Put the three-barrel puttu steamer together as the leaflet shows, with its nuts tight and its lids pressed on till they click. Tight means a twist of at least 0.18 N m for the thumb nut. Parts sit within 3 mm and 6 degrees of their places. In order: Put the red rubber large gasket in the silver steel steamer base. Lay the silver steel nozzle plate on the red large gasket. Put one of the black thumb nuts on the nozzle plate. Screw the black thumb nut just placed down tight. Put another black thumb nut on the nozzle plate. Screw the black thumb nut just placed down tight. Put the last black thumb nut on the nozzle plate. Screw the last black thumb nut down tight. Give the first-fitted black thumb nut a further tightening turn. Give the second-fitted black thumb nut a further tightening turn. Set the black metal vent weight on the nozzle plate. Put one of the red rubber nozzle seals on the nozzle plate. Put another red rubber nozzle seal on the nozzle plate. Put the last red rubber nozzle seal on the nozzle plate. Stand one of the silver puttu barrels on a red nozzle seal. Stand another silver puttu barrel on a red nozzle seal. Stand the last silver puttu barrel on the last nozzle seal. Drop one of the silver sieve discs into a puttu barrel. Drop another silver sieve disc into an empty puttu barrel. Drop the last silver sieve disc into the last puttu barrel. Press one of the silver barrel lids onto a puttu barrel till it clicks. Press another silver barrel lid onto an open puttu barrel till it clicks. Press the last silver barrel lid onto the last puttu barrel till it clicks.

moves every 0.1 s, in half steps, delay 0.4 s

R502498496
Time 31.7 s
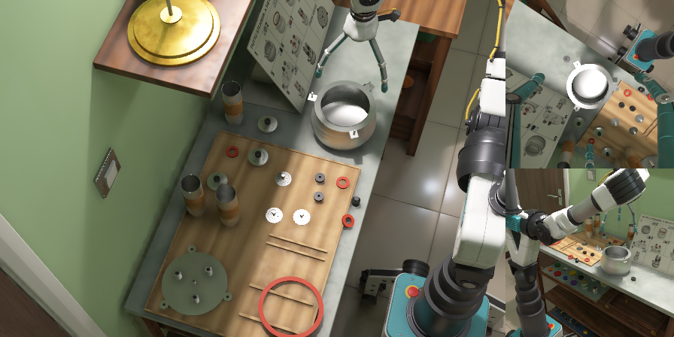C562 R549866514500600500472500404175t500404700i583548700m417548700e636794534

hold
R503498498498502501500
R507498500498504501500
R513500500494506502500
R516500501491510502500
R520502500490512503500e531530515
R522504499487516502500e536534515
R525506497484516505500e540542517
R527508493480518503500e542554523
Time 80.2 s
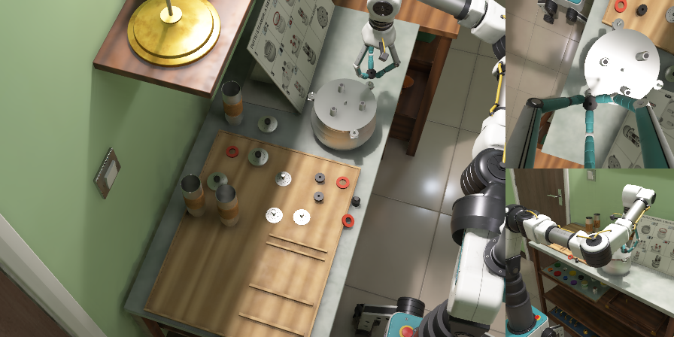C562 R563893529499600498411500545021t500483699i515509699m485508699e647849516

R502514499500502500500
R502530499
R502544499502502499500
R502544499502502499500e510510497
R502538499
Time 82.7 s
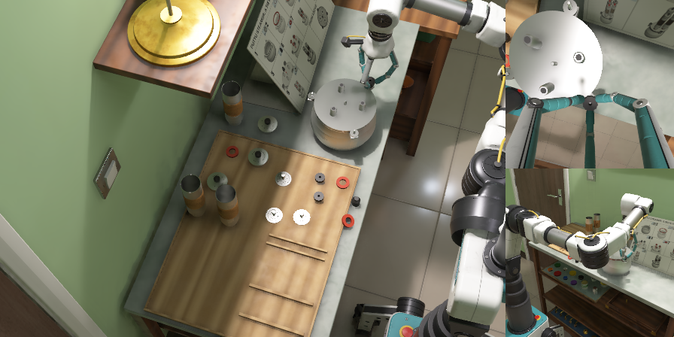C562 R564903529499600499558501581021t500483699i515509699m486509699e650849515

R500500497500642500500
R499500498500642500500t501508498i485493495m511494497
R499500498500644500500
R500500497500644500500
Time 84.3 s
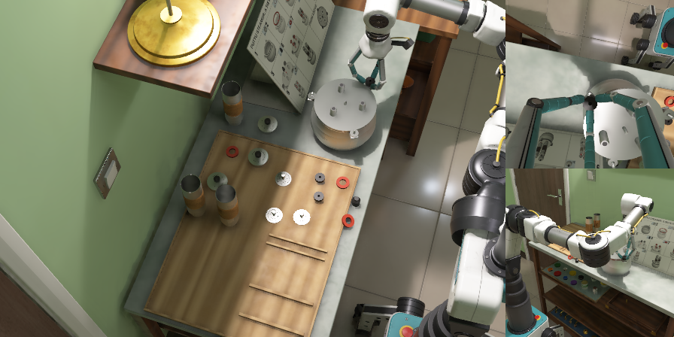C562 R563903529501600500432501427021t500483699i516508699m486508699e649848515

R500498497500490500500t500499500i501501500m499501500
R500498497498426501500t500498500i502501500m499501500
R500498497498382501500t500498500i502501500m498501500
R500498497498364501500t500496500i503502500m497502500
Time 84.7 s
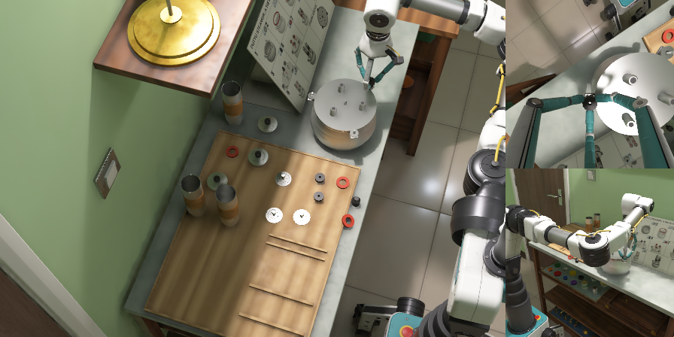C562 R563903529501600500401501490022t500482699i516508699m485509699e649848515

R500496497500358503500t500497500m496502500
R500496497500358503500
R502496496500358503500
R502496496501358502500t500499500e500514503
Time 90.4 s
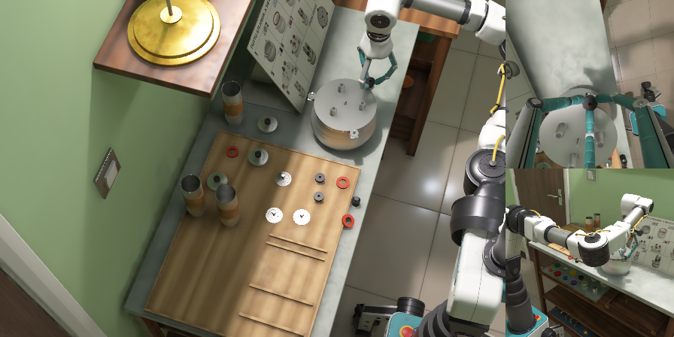C562 R563903529500600499537500407021t500483699i515509699m485508699e650847515

R503496498502642499500
R503496498500642500500
R503496498500642500500
R503496498500624500500t500504499i494497498m506496498e498504501
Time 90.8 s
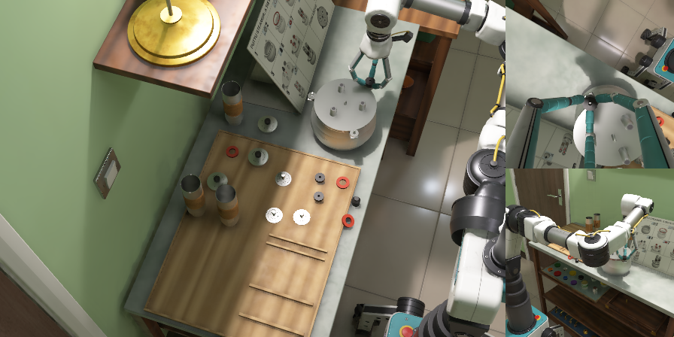C562 R563903529500600500457500410021t500483699i515509699m486508699e650847515

R502496496500588500500t500499500i500499500m500499500
R502496496500526500500i501500500m499500500
R502496496500454500500t500498500i501501500m498501500
R500498497500400500500t500498500i501502500m498501500
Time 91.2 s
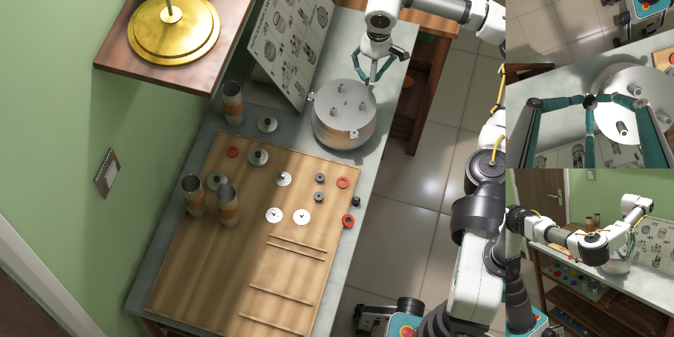C562 R563903529500600500405500469021t500483699i516509699m486509699e650847515

R500498497500370500500t500497500i502501500m498501500
R500498497500362500500i502501500
R499496496500358500500m498501500
R499496496500358500500t500498500i501501500m498501500e501508502
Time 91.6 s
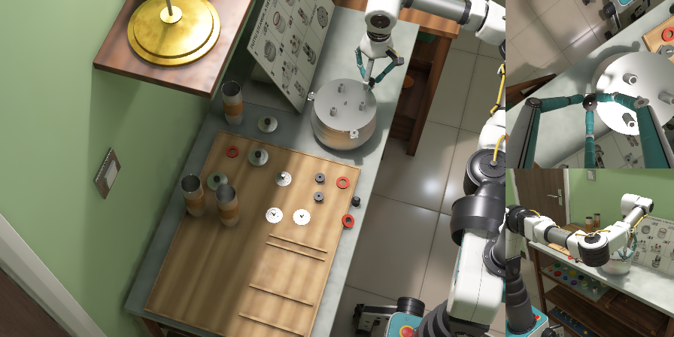C562 R564903529500600500402500479026t500481699i517510699m483510699e650847515

R499496496500358500500m498501500
R500496497500358500500t500498501i501500500
R502498496500358500500i501500500
R502498496500358500500
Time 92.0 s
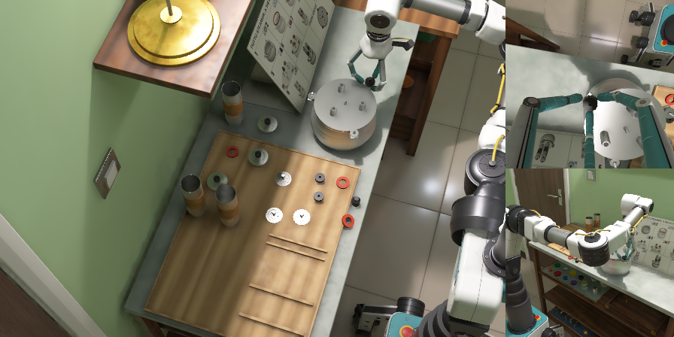C562 R563903529500600500446500416031t500478699i519511699m481511699e650847515

R502498496500358500500
R502496496500358500500
R502496496498358501500
R502496496498358501500e504502499
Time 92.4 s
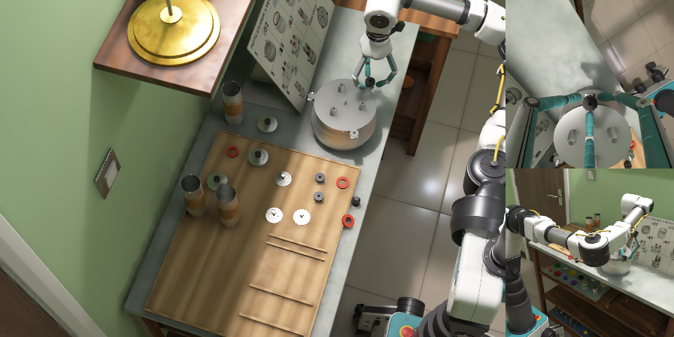C562 R563903529500600500524500403034t500476700i520512699m480512699e649848515

R503496498498358501500
R503496498501358502500
R503498498501358502500
R502498496501358502500e504504499
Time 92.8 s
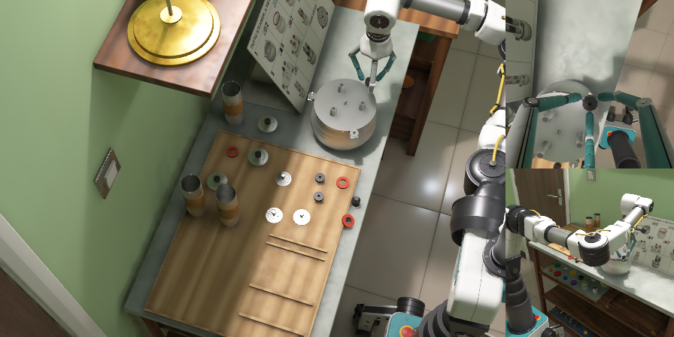C562 R563903529500600500587499451034t500476700i521512699m480512699e650847515

R500498497500358500500
R500496497500358500500
R502496499500358500500
R502496499500358500500
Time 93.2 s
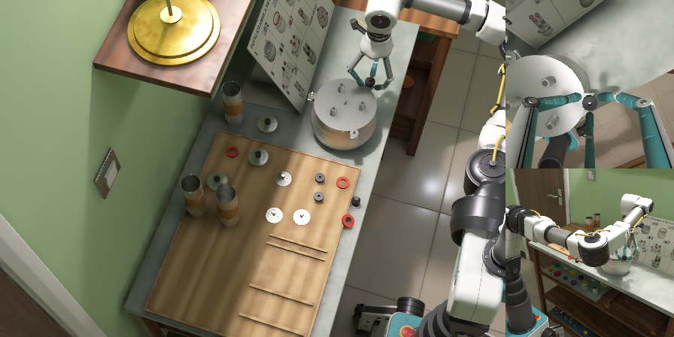C562 R564903529500600500592500540034t500476700i521512699m480512699e650847515

R502498499500358500500
R502498499500358500500e498504501
R502498499500358500500
R502496499500358500500
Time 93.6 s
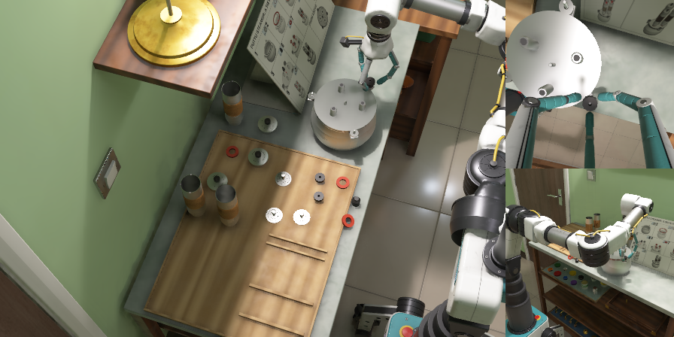C562 R564903529500600500543500590034t500476700i521512699m480512699e650847515

R500496497500358500500
R500496497500376500500t500506500i495497500m505497500
R500496497500410500500t500512500i490495500m510495500
R500498497500448500500t500504499i495497499m505497499
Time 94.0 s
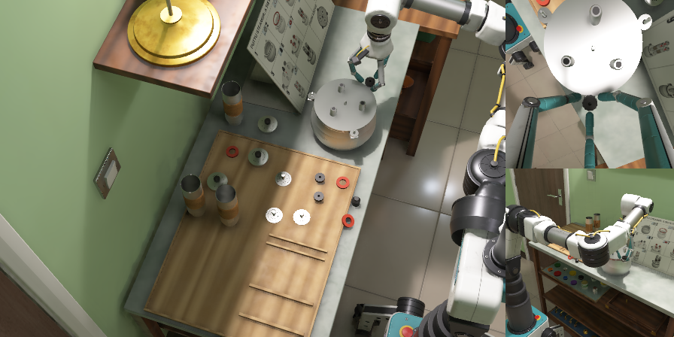C562 R564903529500600500464500593034t500476700i521512699m480512699e650848515

Rt500507497i490494496m509495496
Rt500510495i486490494m514493494
R503496498500498500500i488491495m513494495
R503496498t500510497m512494496
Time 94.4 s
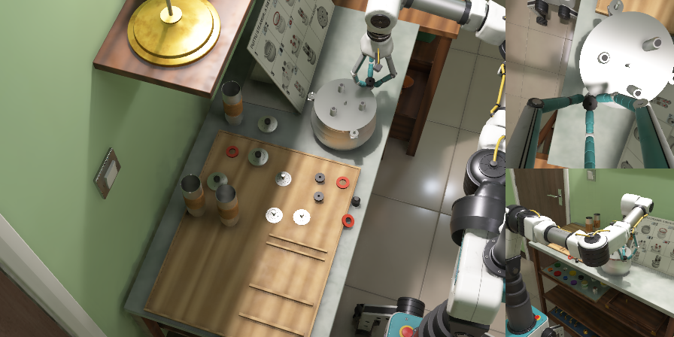C562 R564903529500600500413500549023t500482700i516510700m484509700e650847515

Ri488490495
R500496497500508500500
R502496496500546500500
R502496496500588500500e503506500
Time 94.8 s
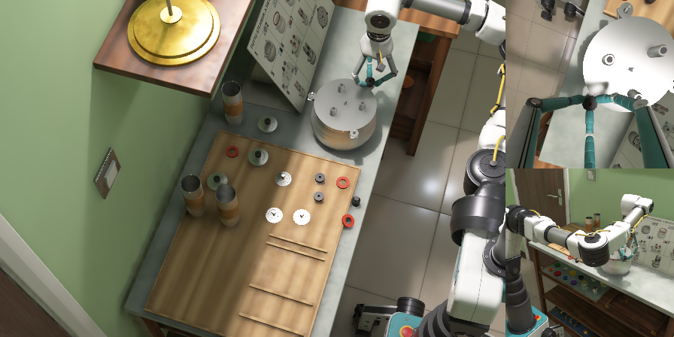C562 R564903529500600500411500546021t500483698i515510699m486508698e650847515

R502496496500622500500
R502496496500636500500
R502496496502642499500
R501496494502642499500i487492495m510491496
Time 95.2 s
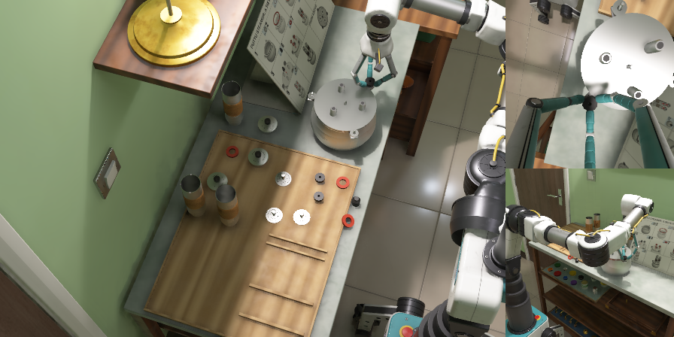C562 R564903529500600500423500564021t500483698i516509699m486509698e650847515

R501496494500642500500
R501496494500642500500
R499496496500642500500e503504500
R499496496500642500500
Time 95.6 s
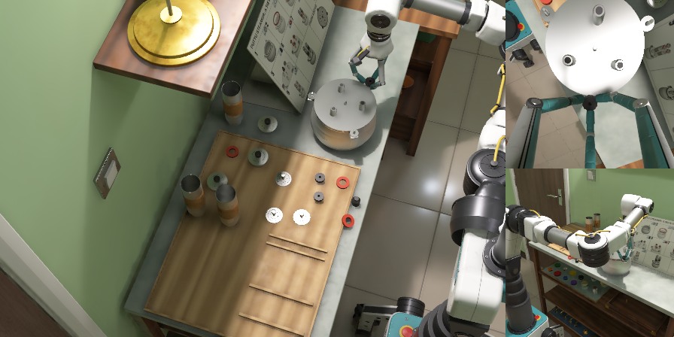C562 R564903529500600500481500598021t500483699i516508699m487509698e650847515

R499496496500642500500
R500496497500642500500
R500496497502644499500
R500496497502644499500e498502501
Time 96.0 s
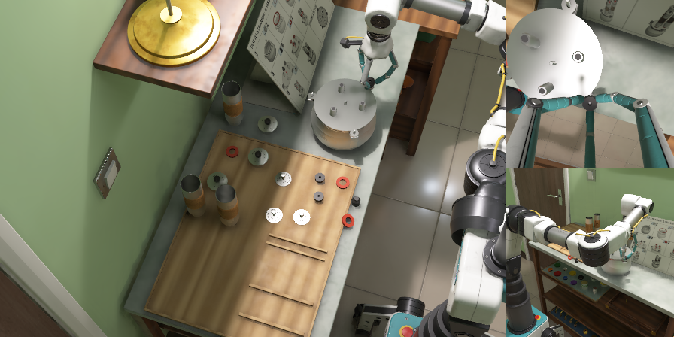C562 R564903529501600500558500581021t500483699i515509699m486509699e650847515

R500496497502642499500
R499496498501642502500
R499496498501642502500
R499496498500642500500
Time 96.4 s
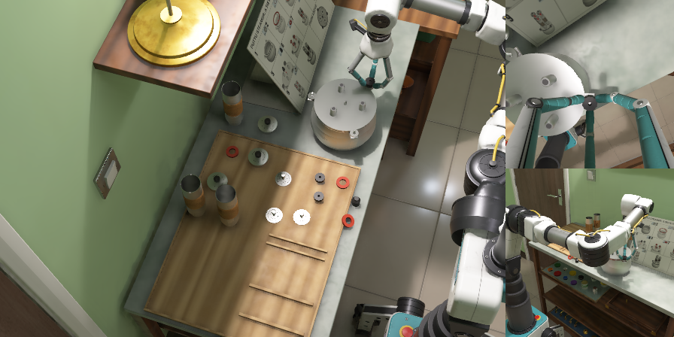C562 R564903529500600499600500503021t500483699i515509699m486508699e650847515

R499496498500642500500m510490496e498504501
R500496500500642500500
R502496499500644500500
R502496499500644500500
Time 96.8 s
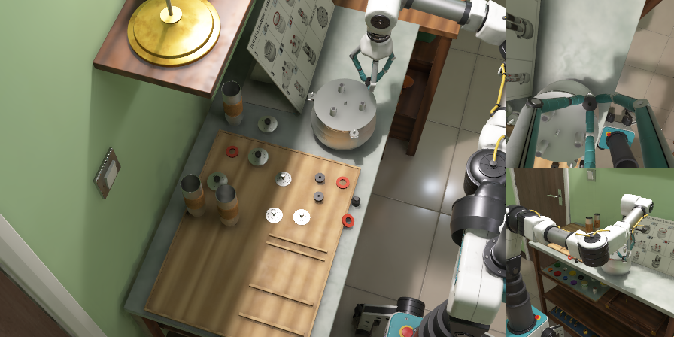C562 R563903529500600500577500437021t500483699i515509699m486509699e650847515

R502496499500644500500
R502496499500642500500
R502496499500642500500e498504501
R502496499500642500500
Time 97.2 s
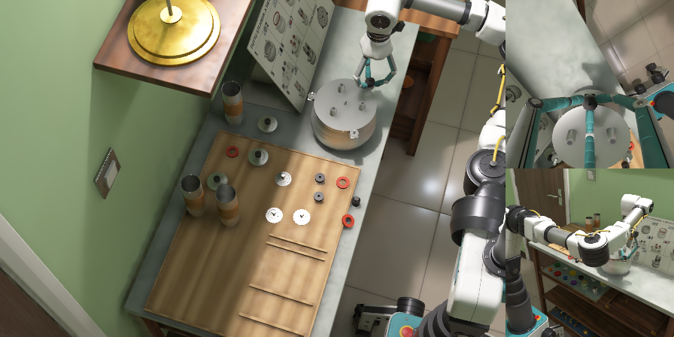C562 R563904529500600500507500400021t500483699i515509699m486508699e650847515

R502496499500642500500
R503496498500636500500t500507498i490493496m508493497
R503496498500606500500t500502499i497498499m502498499
R503496498500562500500t500499500i500501500m499500500
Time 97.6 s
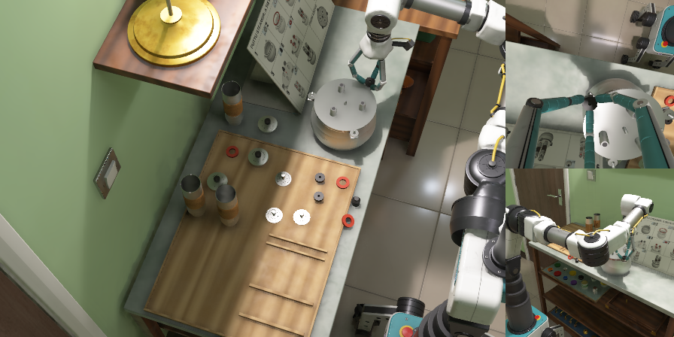C562 R563904529499600500432500427021t500483699i515509699m486508699e650847515

R503496498500490500500t500499500i501501500m499501500
R500496497500426500500t500498500i501501500m498500500
R500498497500382500500t500498500i502501500m498501500
R500498497500364500500t500497500i502501500m497501500e498504501
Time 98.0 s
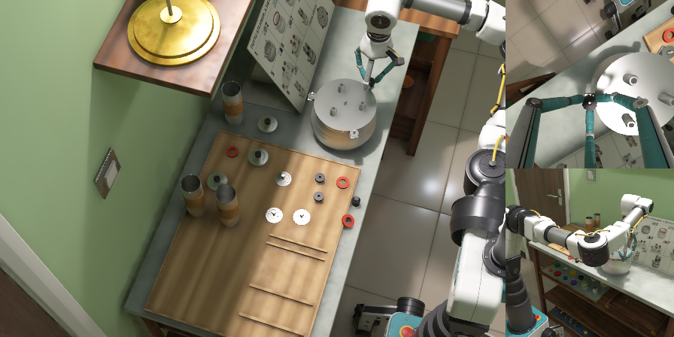C562 R563904529500600500401500489023t500482699i516509699m485509699e650847515

R500498497500358500500t500499500i502500500m498501500
R499496496500358500500t500498500m498501500
R501496494500358500500i501501500m498501500
R501496494500358500500i501501500
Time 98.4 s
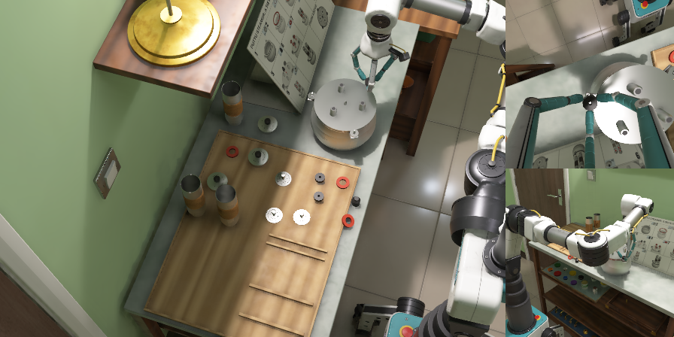C562 R563903529500600500412500453028t500480699i518511699m483510699e650847515

R502498496501358502500t500499500m499501500e500502500
R502496496501358502500
R502498496501358502500t500499501
R502496496500358500500
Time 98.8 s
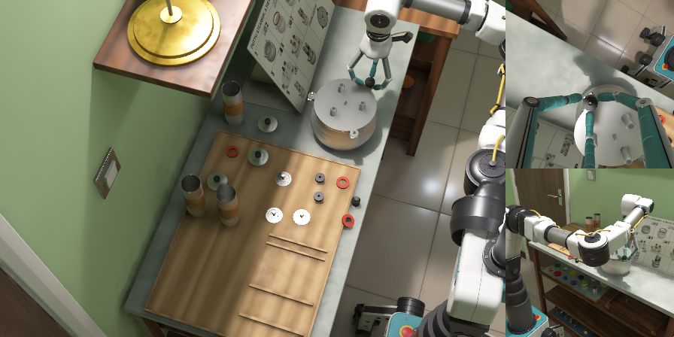C562 R563903529500600499474499403032t500477699i520512699m480511699e650847515

R502498496500358500500
R502496496500358500500e498504501
R502498496501358502500
R502496496501358502500
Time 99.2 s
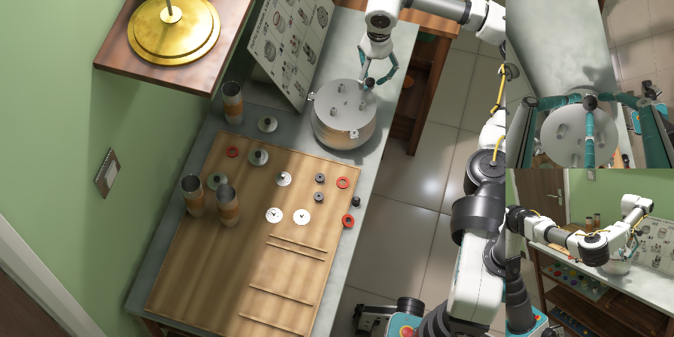C562 R563903529500600500552500415034t500476699i520512699m480512699e650847515

R503498498500358500500
R502496499500358500500
R502496499500358500500
R500496497500358500500e501508502
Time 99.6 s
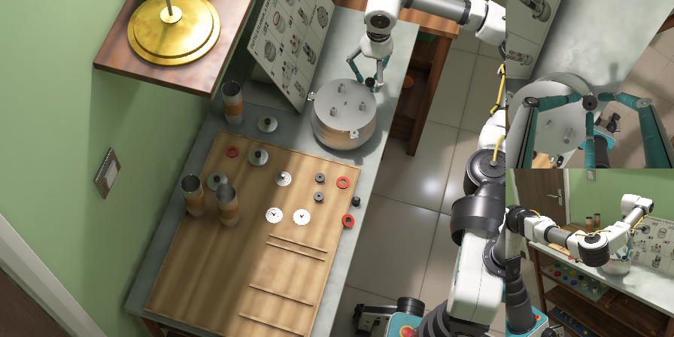C562 R563903529500600500598500480034t500476700i520512699m480512699e650847515

R503496498500358500500
R500498497500358500500
R502498499500358500500
R502498499500358500500
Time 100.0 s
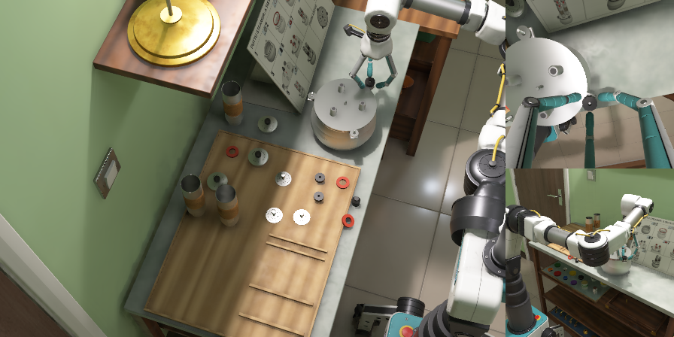C562 R564903529500600500582500558034t500476700i520512699m480512699e650847515

R502496499500358500500
R502496499500358500500
R500496497500358500500
R500498497500364500500t500503500i498499500m502499500e503506500
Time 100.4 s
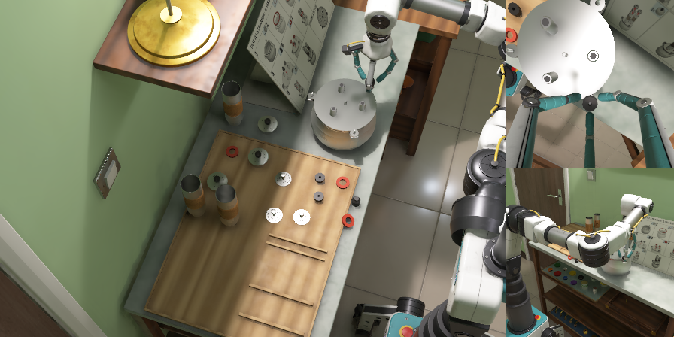C562 R564904529501600500504500600034t500476700i520512699m480512699e650848515

R500498497500394500500t500509500i493496500m506496500
R500498497500428500500t500502500i499499500m501499500
R500496497500464500500t500506498i493496498m507496498
R502496499500484500500t500509497i489493496m511494497
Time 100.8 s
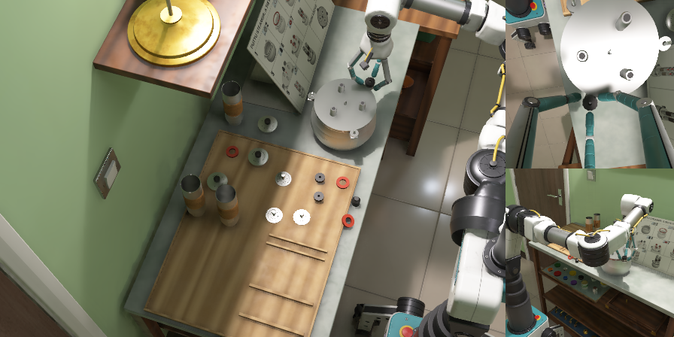C562 R564903529500600500438500578034t500476700i520512699m480512699e650847515

Rt500507498i492495497m507496498
Ri491494497m506496498
Rt500507498i491493497m507496498
hold
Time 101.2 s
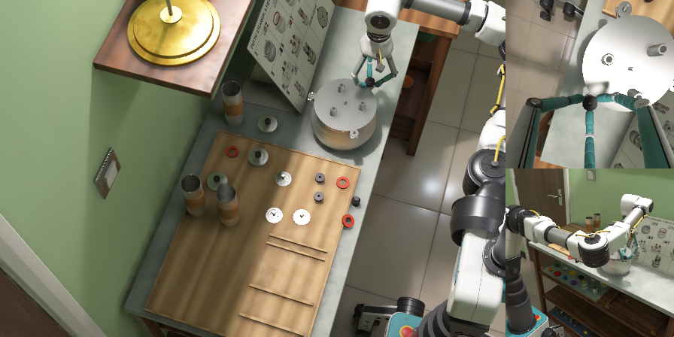C562 R564904529500600500412500547024t500482699i516510699m485509698e650848515

R502496496500526500500
R502498496500568500500
R502498496500608500500
R502496496500632500500i490495497m506494498
R502496496500640500500
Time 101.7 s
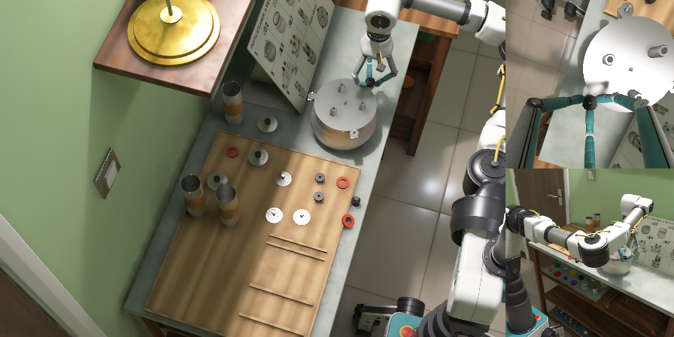C562 R564903529500600500411500546022t500482699i516510699m486508699e650848515

R502496496500642500500
R502498496500642500500e498504501
R501498494500642500500
R499496496500642500500
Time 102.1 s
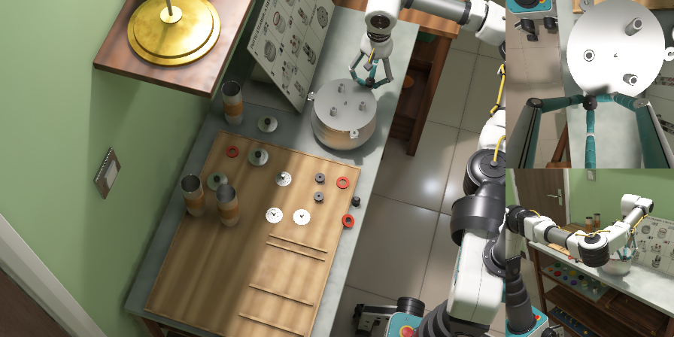C562 R564904529500600500444500583022t500483699i516509699m487509699e650847515

R499496496500642500500i489495497m506493497
R499496496500642500500
R500498497502642499500
R500498497502642499500
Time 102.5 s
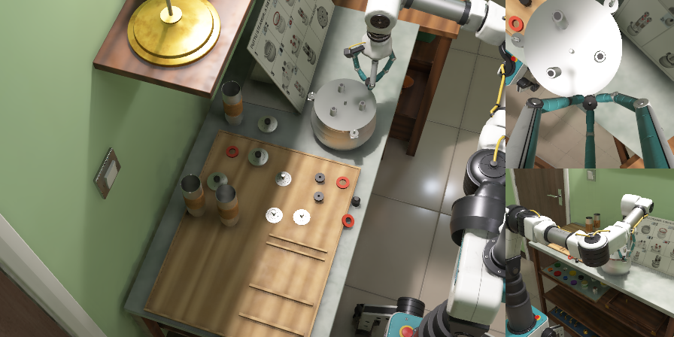C562 R564904529501600500521500598022t500483699i516509699m486509699e650848515

R499498496502642499500e498502501
R500496497501644502500i491495497
R500496497501644502500
R500496497500644500500
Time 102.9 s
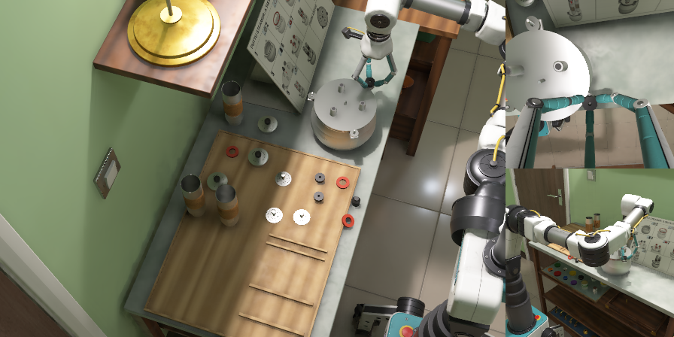C562 R564904529500600499586500551022t500483699i515510699m486508699e650847515

R500498497500642500500e498504501
R499498498500642500500
R499496498500642500500i490493496m508493497
R500496497500642500500t500506498i491494497m506494497
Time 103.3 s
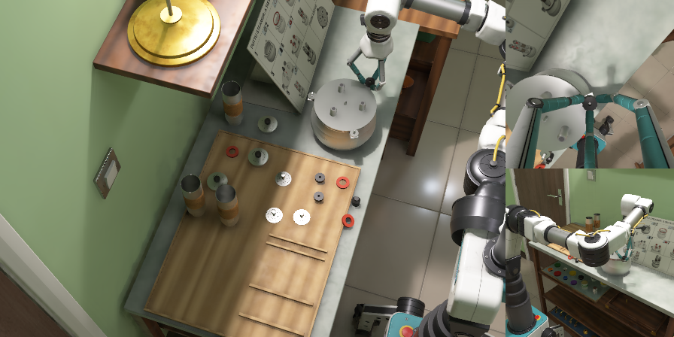C562 R563904529500600500596500472022t500483699i515510699m486508699e650847515

R502496499500642500500t500507498i490493496m508493497
R502498499500642500500t500509498i488493496m509492497
R502498499500642500500t500510497i487492495m510491496e498504501
R502498499500644500500t500508498i489493496m508492497
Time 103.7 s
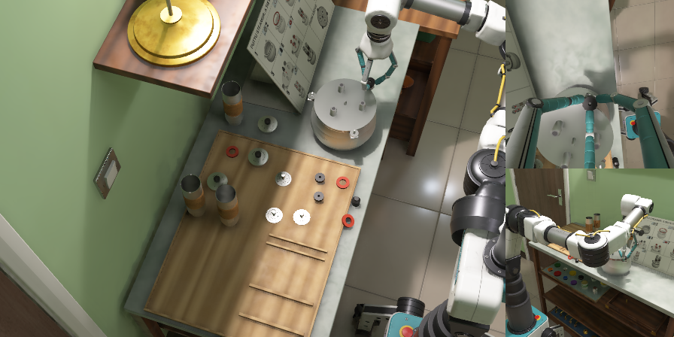C562 R563904529500600500536500407022t500483699i516510699m486508699e650847515

R502496499500644500500t500507498i490494497m507493497
R502496499500642500500t500508497i489493496m508492496
R502496499500642500500t500509497i487493495m509491496
R503498498500622500500t500505499i494496498m505496498
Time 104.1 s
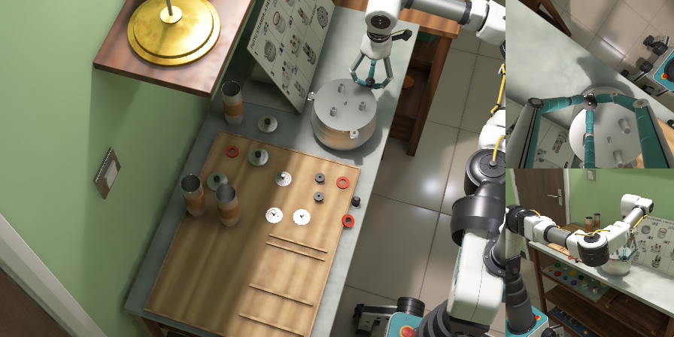C562 R563904529499600500467500406021t500483699i515509699m486508699e650847515

R503496498500588500500t500500501i500501500m500500501
R503496498500528500500t500499500i501501500m499501500
R500498497500458500500t500498500i501501500m498500500
R500498497500402500500t500498500i501501500m498500500e498506501
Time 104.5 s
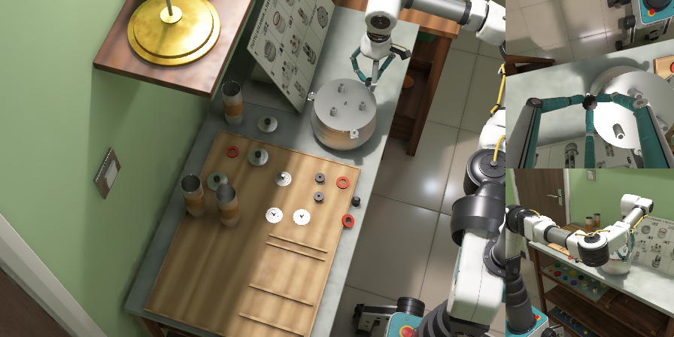C562 R563904529500600500408500460021t500483699i516509699m486508698e650847515

R500498497500374500500t500497500i502501500m497501500
R500496497500364500500t500497500i503501500
R500496497500362500500m497502500
R501496494500362500500t500498500
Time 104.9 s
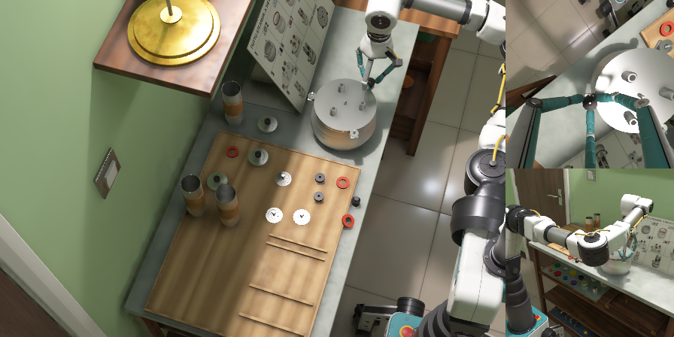C562 R563904529500600500401500487025t500481699i517511699m485510699e650847515

R501498494500362500500m498501500
R501498494500362500500
R500498497500362500500e498504501
R500496497501362502500
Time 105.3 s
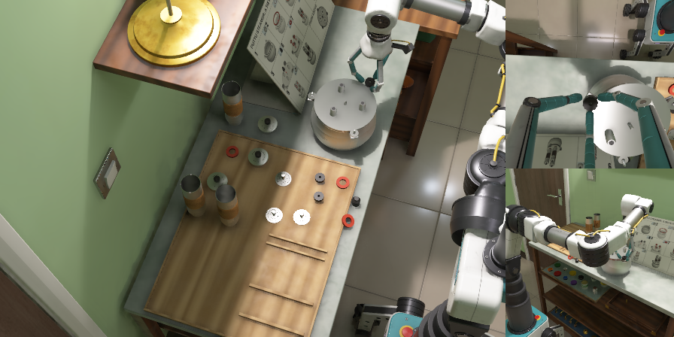C562 R563904529500600500436500423032t500477699i520512699m482511699e650847515

R502496496501362502500
R502496496500380500500t500505500i495497500m504498500
R502496496500412500500t500511500i490494500m509495500
R500498497500448500500t500503499i496497499m503498499
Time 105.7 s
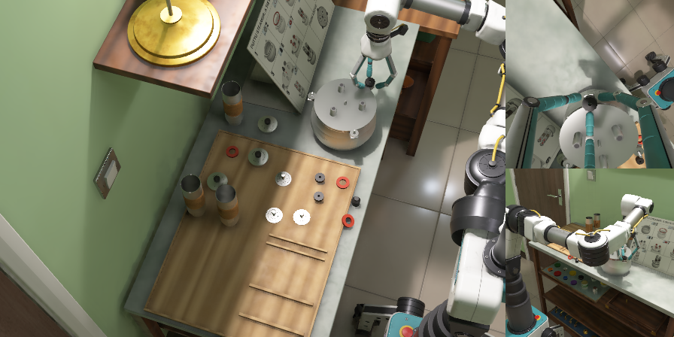C562 R563904529500600499510499400034t500476699i521512700m480512699e650847515

Rt500506498i491495497m508495498
Rt500509496i487491494m512493495
Ri488491495
Rt500507498i491492496m509496497
